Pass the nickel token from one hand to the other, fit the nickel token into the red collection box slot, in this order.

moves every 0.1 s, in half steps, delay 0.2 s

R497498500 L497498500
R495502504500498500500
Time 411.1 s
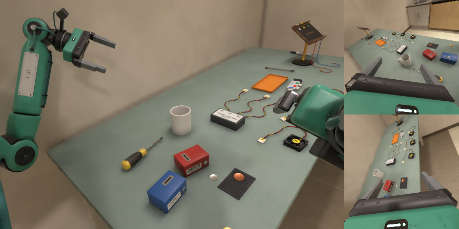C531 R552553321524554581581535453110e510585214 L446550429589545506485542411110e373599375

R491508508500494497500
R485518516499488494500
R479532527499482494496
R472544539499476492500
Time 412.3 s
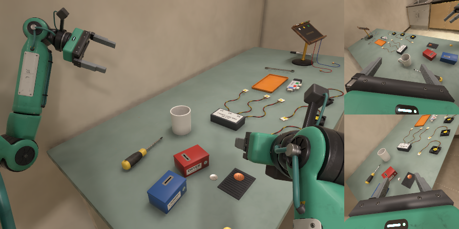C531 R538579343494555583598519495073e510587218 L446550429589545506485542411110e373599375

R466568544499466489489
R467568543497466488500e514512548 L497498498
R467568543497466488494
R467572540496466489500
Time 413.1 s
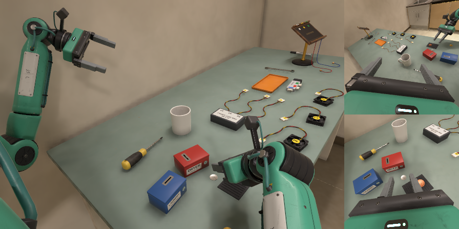C531 R525610363465562570591503542044e516590235 L446550429589545506485542410110e373599375

R489530511500492497497
R494514505500496497497
R497504500
hold
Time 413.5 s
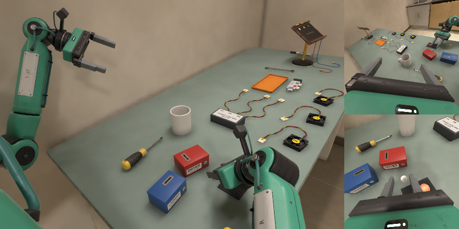C531 R522619366461564566586500551041e516592241 L446550429589545506485542410110e373599375

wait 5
R497496498
hold
hold
R499498502
R496502505
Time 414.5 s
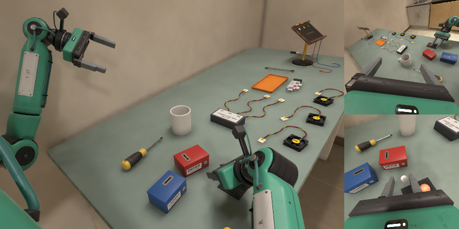C531 R522619366461564566586500551041e516592241 L446550429589545506485542410110e373599375

R494506508500500500496
R492514514e488512519
R492520517
R493524515
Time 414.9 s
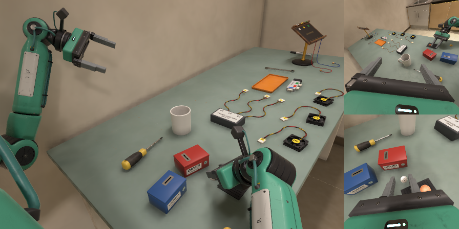C531 R521620368461564566586500551037e515593242 L446550429589545506485542410110e373599375

R496524512500502500497
R495520506
R497516500500500500500
R498510499
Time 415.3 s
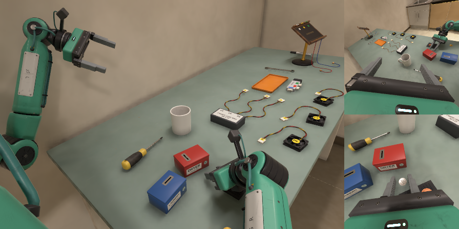C531 R520625371461564566586500550034e513595245 L446550429589545506485542410110e373599375

R498506499
hold
hold
hold
R498502499499500502496
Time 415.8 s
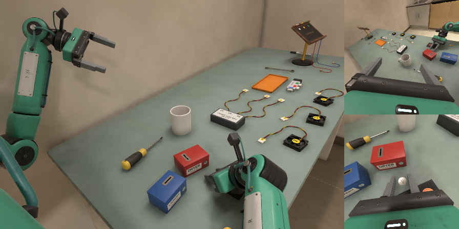C531 R520628371461564567586500550034e512596246 L446550429589545506485542411110e373599375

hold
R496502499500500500496
hold
R494502498499500502496
hold
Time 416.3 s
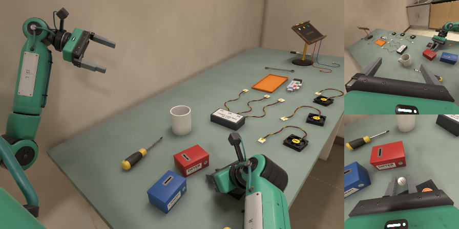C531 R521628371461563567586500550027e512596246 L446550429589545506485542410110e373599375

R496502499497500500496
hold
R496502499500498500496
hold
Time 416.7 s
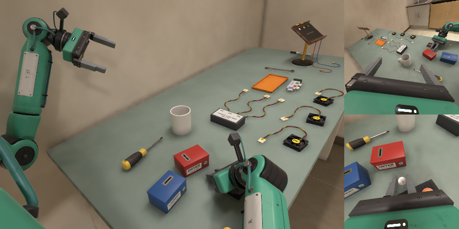C531 R520628371461563567587500550023e512596246 L446550429589545506485542410110e373599375

hold
R497496498 L502504494497502500496
R496488499 L509510489492502501484
R496468502502500497500 L519516482483504502500e497502500
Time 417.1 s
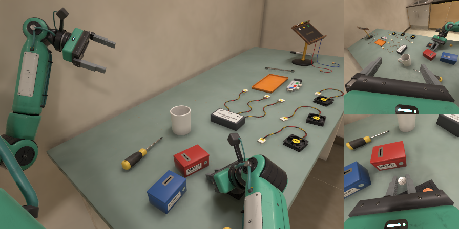C531 R520628371461563567586500551023e512596246 L446550429589545506485542410110e373599375

R495452504508498493500 L528524473476506502483e489500504
R488438506514496491500 L534532468470508503500
R481428511521494486500 L538536464466510504484
R477428513526494482500e490504493 L542534462466512504500e504500498
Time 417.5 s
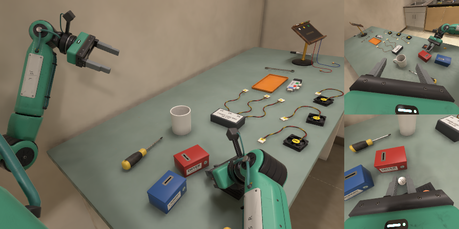C531 R520623371462563567586498551023e513595245 L449553427589546499482534408084e373599375

R472430517530494480500e484510495 L543534460464512505484
R465434519531492479500e484510498 L540536460464510505500e514502491
R463438519531492479500e484510501 L540534460465510503485e525502484
R461438521531492479500e482512504 L543534460466510504500e530500480
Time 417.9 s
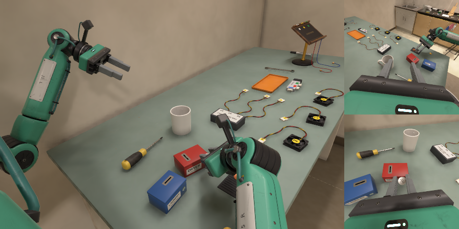C531 R515607374466554577582477552023e512595243 L460562418586546479473505404044e375599373

R457442523531492479500 L543532460466510504490e523500487
R453444525533492477500 L543530460464510505500
R451448525531492479500 L540528460464510505500
R449450527531492479500 L544526458465510506500
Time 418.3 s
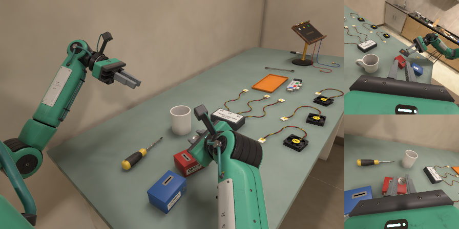C531 R509596378469543585575456550023e508598243 L468568410583542463467483407020e380600369

R449454527531492479500 L544526458466510504500
R451458525527492481500 L542522462470508503500e521496489
R457466523523494483500 L537516465478506503497e507498498
R469478517517496488500 L525510474486504502500e504498501
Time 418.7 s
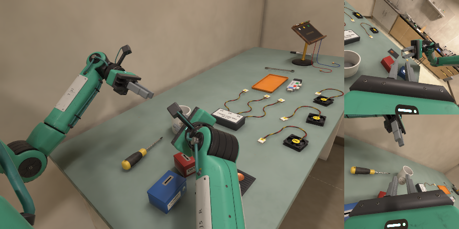C531 R498585384470527591563434541023e504600246 L478575402578534447462458418019e386600365

R479486511510498493500 L515508484492502501500
R489492504505498496500 L507502490
L501500496
hold
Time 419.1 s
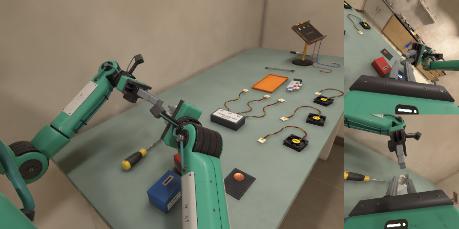C531 R491579389469516594553421531023e502602249 L485578395575526439459445427016e387600364

hold
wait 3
L496496499
hold
hold
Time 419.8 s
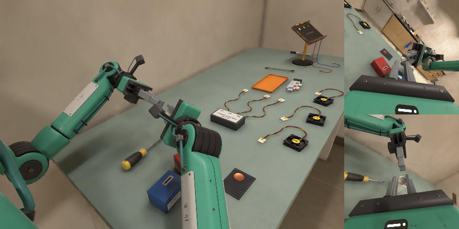C531 R490579389468515593552421531023e502602249 L486579395575526439460445427016e387600364

hold
L501500496
L506504489
L511508483
L516510479
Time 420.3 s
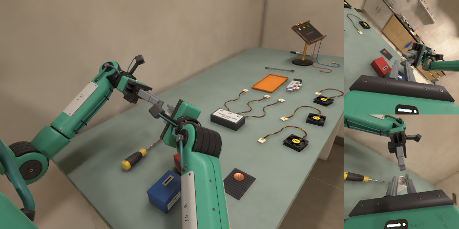C531 R490579389468516593552421531023e502602249 L486578394575526439460445427016e387600364

L517510478
L516508479
L514506485
L511504489
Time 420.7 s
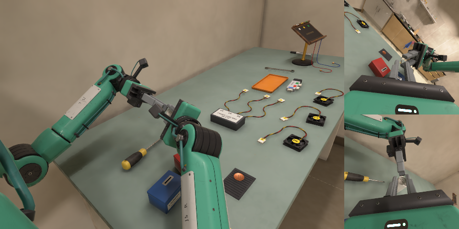C531 R490579389468516593552421531023e502602249 L489580391575526439460445427016e388600362

L507502490
L503500492
hold
L498498499
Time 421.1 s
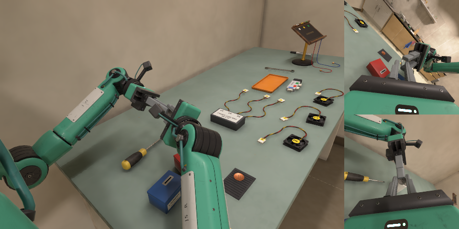C531 R490579389468516593552421531023e502602249 L492582388575526439460445427016e389600360

hold
hold
L498498499500500500484
hold
hold
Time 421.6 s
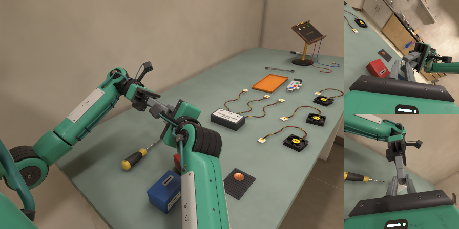C531 R490579389468516593552421531023e502602249 L493582387575526439460445427016e389600360

hold
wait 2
R497498500500500500523
hold
hold
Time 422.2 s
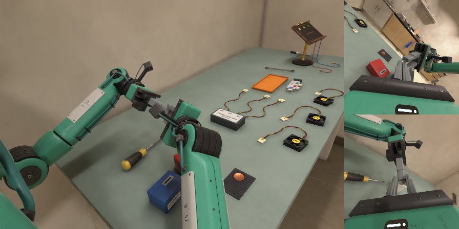C531 R490579389468516593552421531023e502602249 L493582387575526439460445427001e389600360

hold
R501498496 L496498499
R509500489 L494500501503502500500
R521502479499502502500 L495504504506504502500e506494509
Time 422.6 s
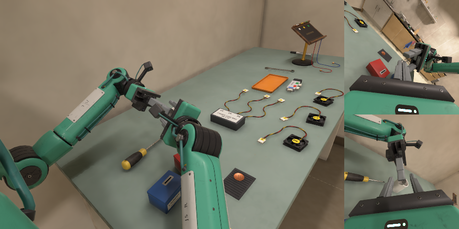C531 R490579389468516593552421531046e502602250 L493582387575526439460445427001e389600360

R533504470496502505500 L496508502512508504500
R543504460491504508500 L500512497517512508500
R548502456485508513500 L502516494523516510500
R548500456481510518500 L502516494527518511500
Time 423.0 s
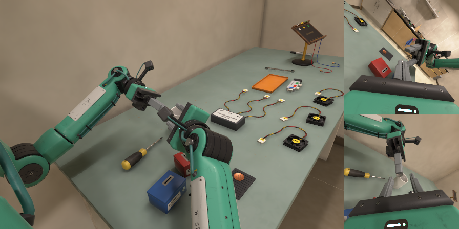C531 R496580384469517593555423532046e505600245 L492584388571531437457448426001e390600362

R547498458477510523500 L503518492530518513500
R544498458473512525500 L503518492530518513500
R542496459473512525500e517484481 L505516494529518512500
R542494459473512525500 L505516494529520512500
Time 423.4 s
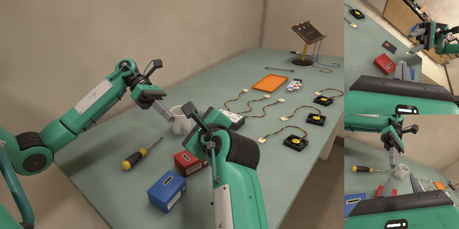C531 R506580376472525593566435538046e509595237 L493588387561548437452458423001e391596369

R542494459473512525500 L505516494529520512500e521474526
R544492458473512525500 L502518494530520513500
R543492457473512525500 L503516492530518513500
R542490459473514525500 L504516495529518512500e508468542
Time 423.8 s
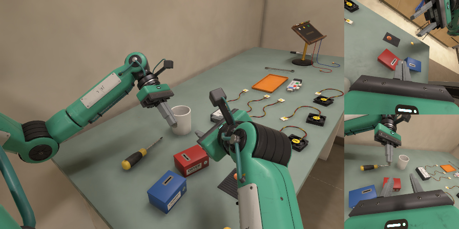C531 R517580366474540588581460542046e514591232 L495592385545568442443472423001e394591376

R540490458473514525500 L504516495529520512500e508464546
R536490462476510525500 L501516498529520512500
R534490466479510521500 L502516497529518512500
R526490472483508515500 L505516496530518510500
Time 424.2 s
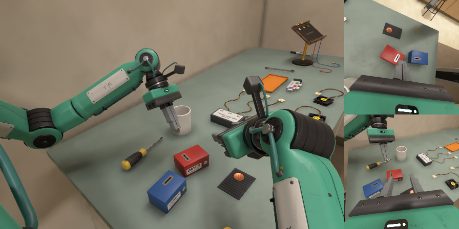C531 R526578357473551582591485539046e520584227 L496597384530583453434483427001e396585384

R515494481488504509500 L504516498530520510500e517462528
R509496489494502505500 L500516500530520513500e517458531
L499516502529518512500
L501516498529518512500e523470513
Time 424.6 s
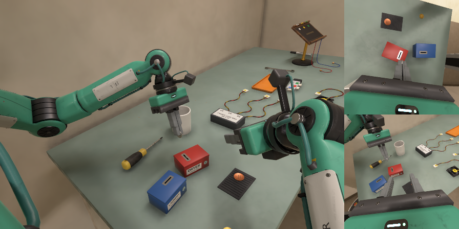C531 R532577351471557577593499536046e525579225 L497601384517594470425492434001e399578388

R496498499500500500500 L501516498529518512500e523462520
L500516503527518511500e519464517
L499516504521514509500e517476508
L499512502515510507500
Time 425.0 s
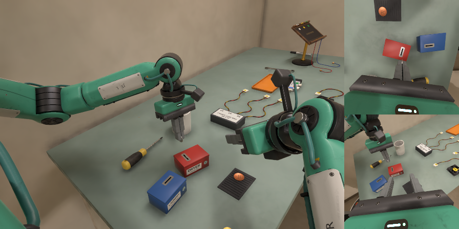C531 R532577351471557577593500536046e525578225 L498605384505599490417498444001e403571393

L498510499509506504500
L497506500504504501500
hold
hold
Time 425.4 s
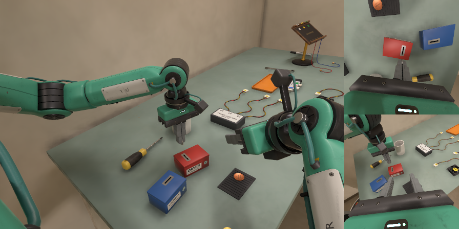C531 R532577351471557577593500536046e525578225 L498608385500600500414500450001e406567394

hold
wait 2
L500500493
L504504485502500501500
L510514477500500503500
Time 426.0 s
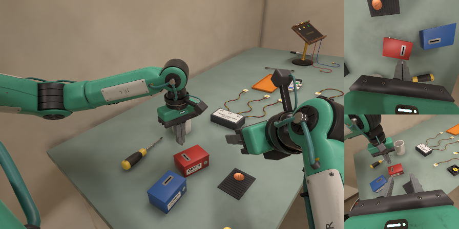C531 R532577351471557577593500536046e525578225 L498608385500600500413500450001e406567394

L512520474
L509524479
L503524490
L499516494
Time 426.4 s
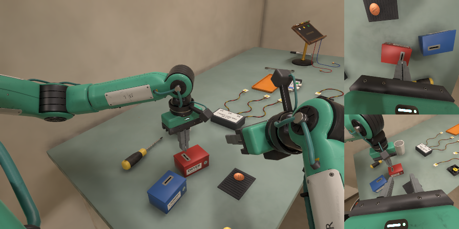C531 R532577351471557577593500536046e525578225 L501612380499600500413499450001e409568391

L498508499
L498502499
hold
hold
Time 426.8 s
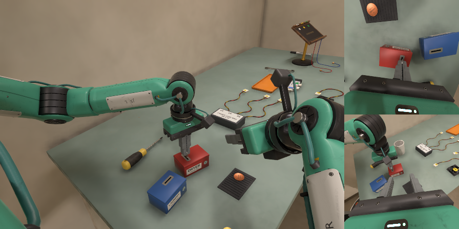C531 R532577351471557577593500536046e525578225 L501615380499600500413499450001e409569390

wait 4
L497502500
L496504499
L496508499
L498508499
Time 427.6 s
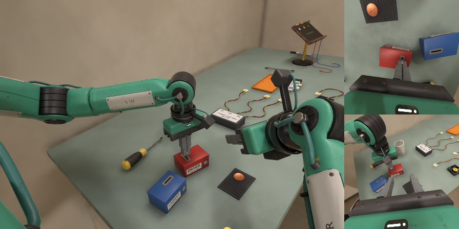C531 R532577351471557577593500536046e525578225 L501616379499600500413499450001e409569390

L498508499
L498506499
hold
hold
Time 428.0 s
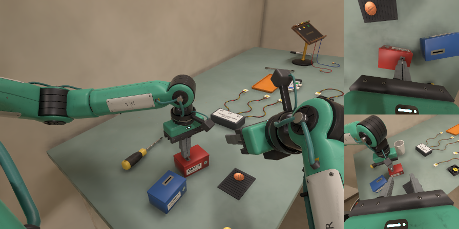C531 R532577351471557577593500536046e525578225 L501618379499600500413499450001e409570389

hold
L497498500499500502515
hold
hold
hold
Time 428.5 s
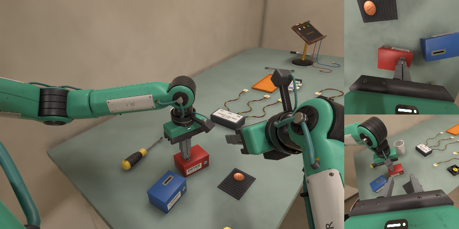C531 R532577351471557577593500536046e525578225 L501618379499600500413499450001e409570389

L496492499
L496486499
L498472499501500498504
L498456499e508490503
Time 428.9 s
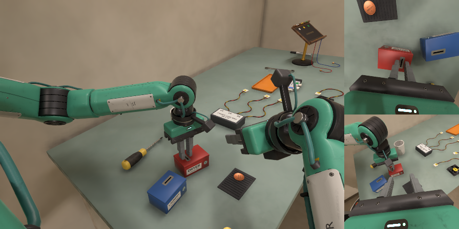C531 R532577351471557577593500536046e525578225 L501618379498600499413498450016e409570389

L498442499500500500511e509476512
L498432499e512458524
L497428500500502500511e513450530
L497436500e511450529
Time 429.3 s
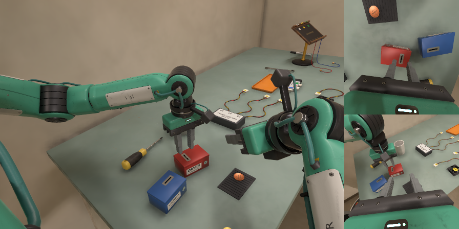C531 R532577351471557577593500536046e525578225 L501610379499600500413499450031e410567391

L497450498500500500503e509454524
L497466498e508466516
L497480500e506478509
L497490500
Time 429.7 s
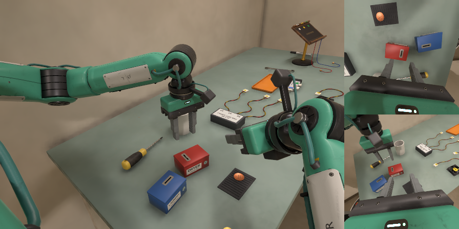C531 R532577351471557577593500536046e525578225 L501597379499600500413499451045e411557397

hold
hold
hold
hold
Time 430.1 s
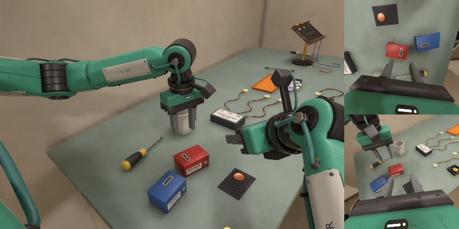C531 R532577351471557577593500536046e525578225 L501594380499600500413499450045e412554399

hold
hold
hold
hold
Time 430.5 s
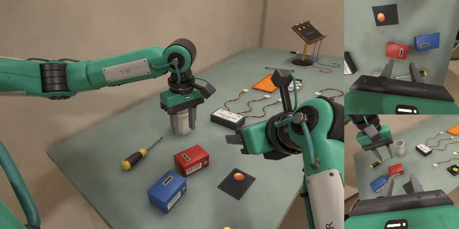C531 R532577351471557577593500536046e525578225 L501594380499600500413499450045e412554399

hold
hold
hold
hold
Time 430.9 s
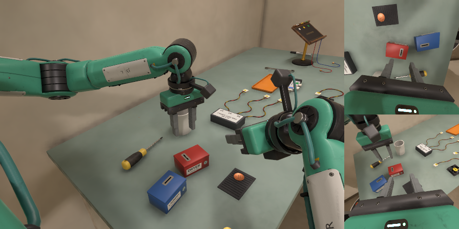C531 R532577351471557577593500536046e525578225 L501594380499600500413499450045e412554399

done
